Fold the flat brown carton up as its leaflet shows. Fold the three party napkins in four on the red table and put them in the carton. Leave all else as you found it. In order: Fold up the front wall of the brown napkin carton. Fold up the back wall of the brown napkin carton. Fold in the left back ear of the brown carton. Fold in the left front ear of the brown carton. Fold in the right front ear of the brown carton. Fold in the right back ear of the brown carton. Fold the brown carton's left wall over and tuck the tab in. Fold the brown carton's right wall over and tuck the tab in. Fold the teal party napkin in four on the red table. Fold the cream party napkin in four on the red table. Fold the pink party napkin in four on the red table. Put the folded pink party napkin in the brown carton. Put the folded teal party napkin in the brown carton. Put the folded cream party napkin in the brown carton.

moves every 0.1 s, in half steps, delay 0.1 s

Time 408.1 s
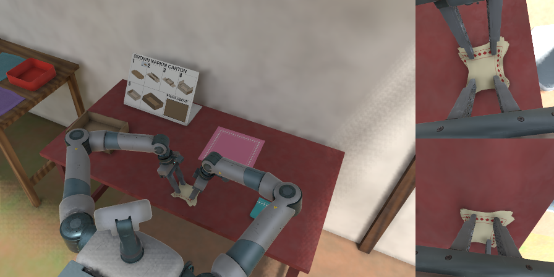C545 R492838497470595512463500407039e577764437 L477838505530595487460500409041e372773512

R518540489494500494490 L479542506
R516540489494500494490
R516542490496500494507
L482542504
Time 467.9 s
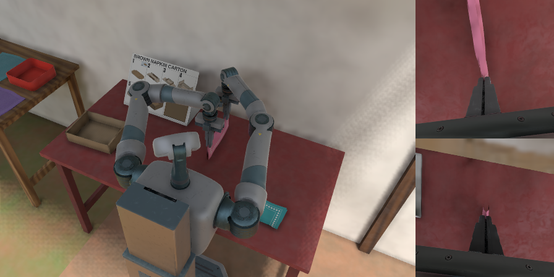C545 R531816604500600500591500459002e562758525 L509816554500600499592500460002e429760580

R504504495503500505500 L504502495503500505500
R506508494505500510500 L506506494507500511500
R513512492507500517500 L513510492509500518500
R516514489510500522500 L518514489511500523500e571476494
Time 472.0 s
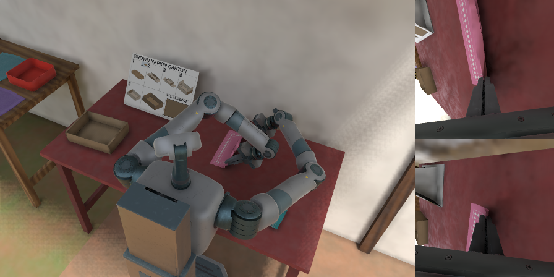C545 R553835594434569529563572472002e616798492 L531835544434569529563572472002e504749547

R513504492501500503500 L513504492501500503500
R518504489 L518504489
R521504488503500503500 L521506488503500503500
R520504490501500503500 L520504490503500503500
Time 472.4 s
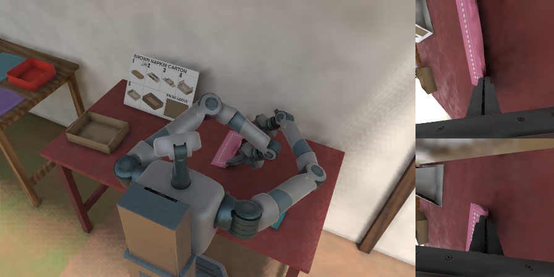C545 R556836593433568529562573472002e617799490 L533836542433568529562573472002e507750545

R516502490501500503500 L516504490
R513502494501500503500 L511502493501502503500
L506502496
hold
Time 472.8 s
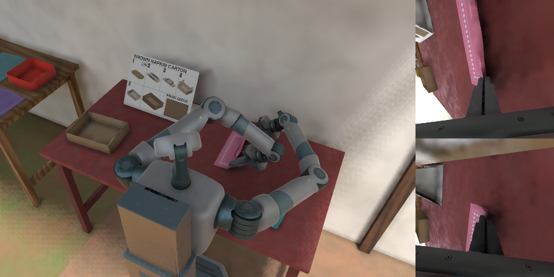C545 R559836592432567530561574473002e618800488 L536836541432567530561575473002e510752542

R499500497
hold
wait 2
R499498497 L499498497
R501496498500500500512 L499496497500498500512
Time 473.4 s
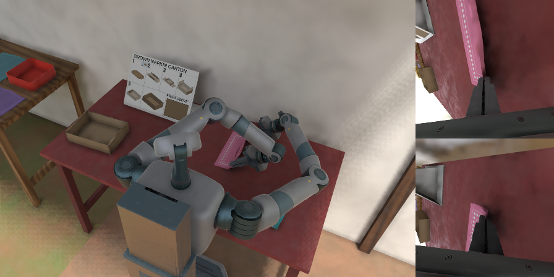C545 R559836592432567530561574473002e618800488 L537836541432567531561575473002e510752542

R503494497 L501494496
R503494497 L503496497
L503498497
R501498496
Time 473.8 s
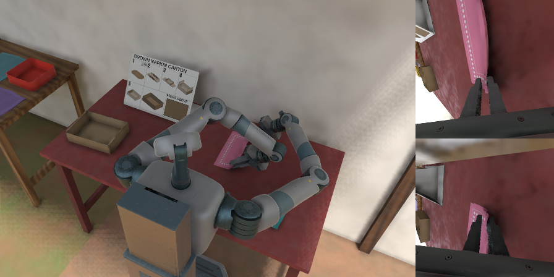C545 R560835591432567530561574473014e619799487 L537835541432567530561575473014e510752542

R506498496 L506498496
R515496492 L513496492
R523492489499500497500 L523492487499502497500
R530486485497500495503 L530488485497502495503
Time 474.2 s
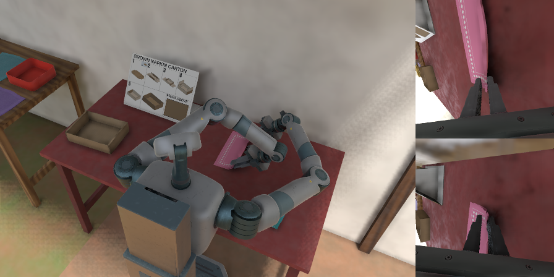C545 R562834590432567530561574473014e620799486 L539834540432567530561575473014e512752540

R533478483497500491500 L533478483497500491500
R533468482494500485505 L535470484494500485505
R531460483490500480500 L530460485492500480500e487460500
R526452485488500473506 L525454487488500473506
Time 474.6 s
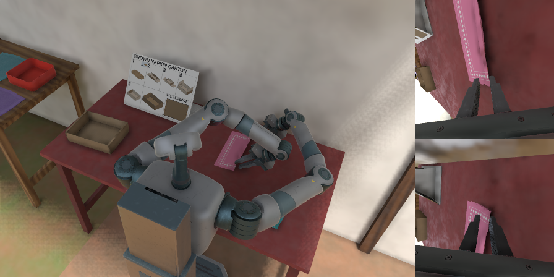C545 R568830588437572528566569470022e622793485 L545830537437572528566569471022e512749539

R515452492485500468500 L514450490487500468500
R506454496485500468500 L506456496485500468500
R501470498489500475500 L499470497489500475500
R499484497 L498484499
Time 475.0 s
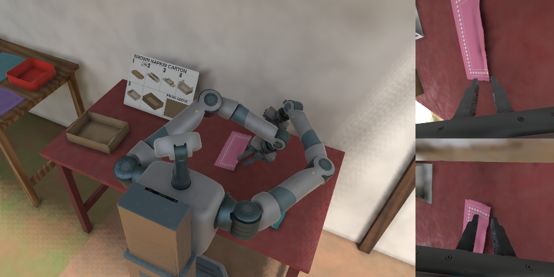C545 R570822587450583522576555466028e620782490 L547823536450583523576555466028e504740544

hold
hold
hold
hold
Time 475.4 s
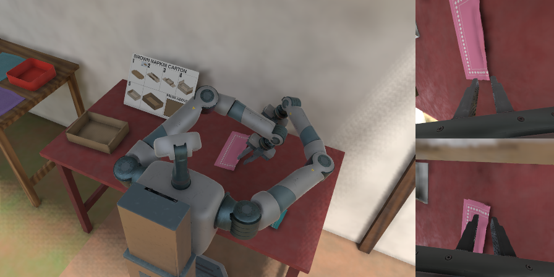C545 R570822587452585521577553465028e620781490 L548822536452585522577553466028e503740545

R511492493499500497503 L495500503496506499500
R531482483496500492505 L496498507492512497503
R554470471496500488500 L494496513489520496500
R565464463493500483504 L492494516485526493500
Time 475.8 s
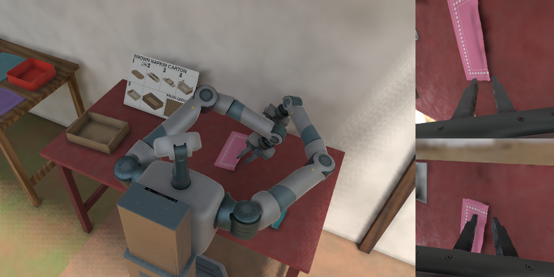C545 R574820585454587520579550464033e621779489 L547822537454586522576551460031e501739547

R571460456493500483500 L490494518484528492500
R575458453492500480503 L491496520482530492500
R575460453492500480500 L491496520482530492500
R573462451492500480500e516450478 L491496520482530492504
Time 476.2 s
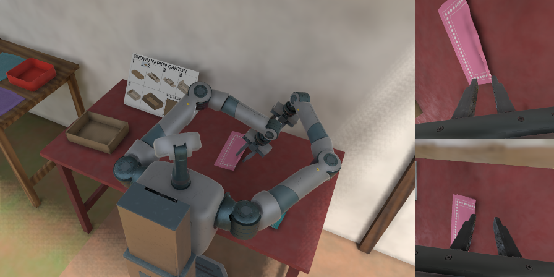C545 R585814579462591517583542463040e624774486 L546821540460589520571544445031e496739551

R569464449491500482500 L491496520482530492500
R563464445492500487503 L491498520482530492504
R556466439494500487500 L493498521482530492500
R550466432495502490500 L493500521482530492500
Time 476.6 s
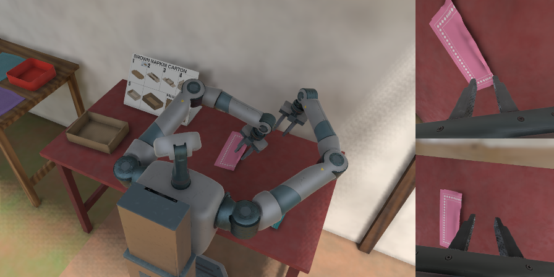C545 R596808570470595513586532461043e627767481 L545820543467593517562535430037e489740557

R544466424496502488500 L493500521482530492500e461508527
R538468418493502489503 L491502520484530492503
R531468411493500489500 L493502521485532493500
R528470408493500489500 L492502523488534492500
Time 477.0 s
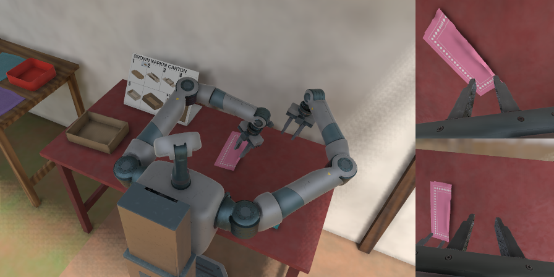C545 R604801556477597510588525459046e634762469 L544820547474596512548523416040e481742563

R527470406495502490500 L494502523490534492500
R526470403494502487500 L492502525492534493500
R524472401493502489500 L492504523492534493500
R526474401493500489504 L492504525492534493504
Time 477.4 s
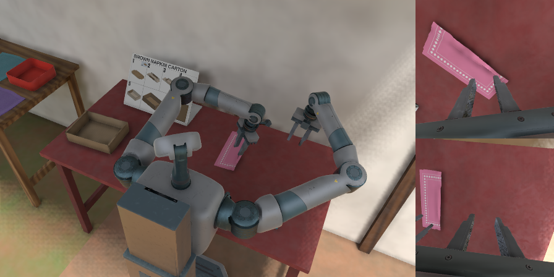C545 R609797541484598508589518458046e638760458 L544820551481597511532517407040e475744566

R528474404493500489500e519478430 L494506523490534492500
R531476405495502490504e516468427 L494506525492534493503
R533476408495502490500e514468427 L494508525492534493500
R536478411494502492500e512476426 L494508525492534493500
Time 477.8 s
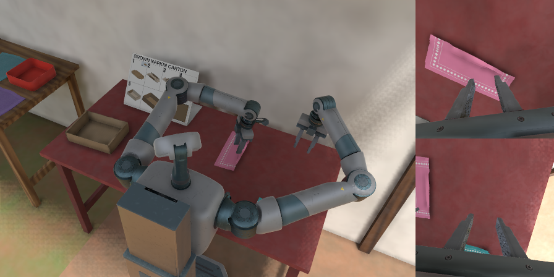C545 R615792526490599505589512457052e642756445 L543821556486599509514511402045e470747569

R535480413496500492500e510484432 L496508526490534492500
R537480413496500494504e507480427 L496510526490534492503
R539480414496500494500e506482426 L496510526492534493500
R540480412496500494500 L496512526492534493500
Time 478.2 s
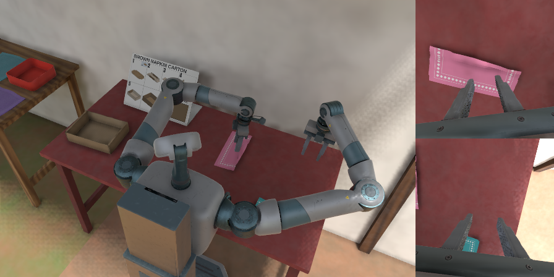C545 R620790513493600504590508456056e643754435 L543822559491599506497505400048e466749572

R540482412496500494500 L496514526492534493500
R542484413496500492503 L497516528492534493500
R541486415496500492500 L498524531494536492500
R540486416496500492500 L498532531496534492503
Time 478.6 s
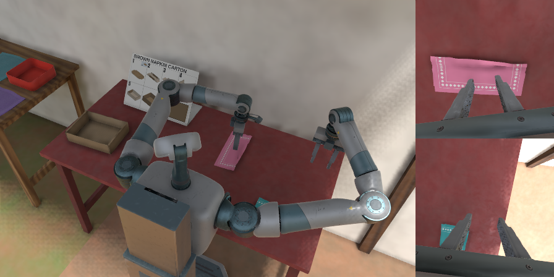C545 R628786498497600502590504456059e644754420 L543825564496600502475501403048e461754574

R535488427 L499534527496530492500e487524508
R525490443497500497500 L499528521497522495500
R514496465 L500518513
L498510506501506498500
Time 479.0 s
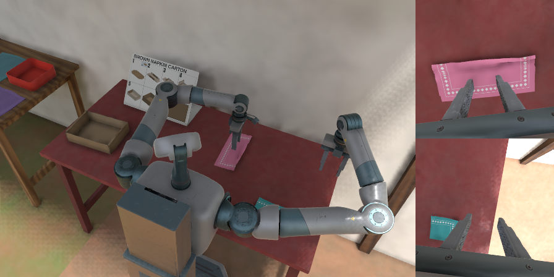C545 R633784488499600501590501456059e644756412 L543829568499600500462500408051e459758576

hold
hold
hold
hold
hold
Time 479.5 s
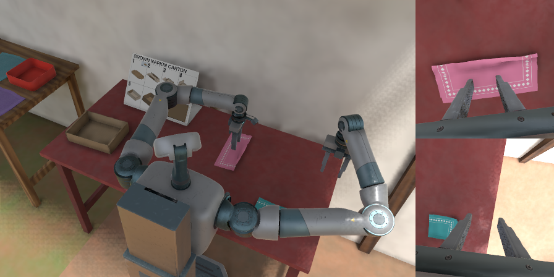C545 R633784487499600500590501456059e644756412 L543830569500600501461500408051e458758576

L497512497
L497522497
L496532494
L497536497
L497536497
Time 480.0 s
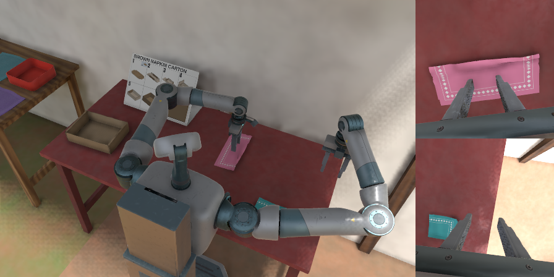C545 R633784487499600500590501456059e644756412 L543834568500600501461500408051e458761576

L497536497
hold
L497514497
hold
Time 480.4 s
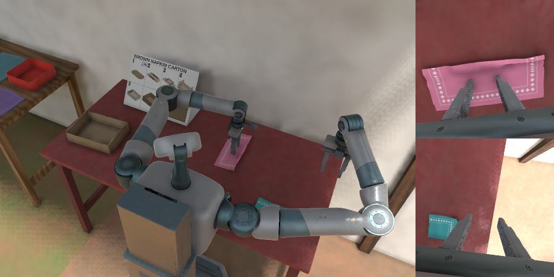C545 R633784487499600500590501456059e644756412 L543838568500600501461500408051e458763576

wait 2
R498500499 L498502499
L498506499
L498512499
L498514499
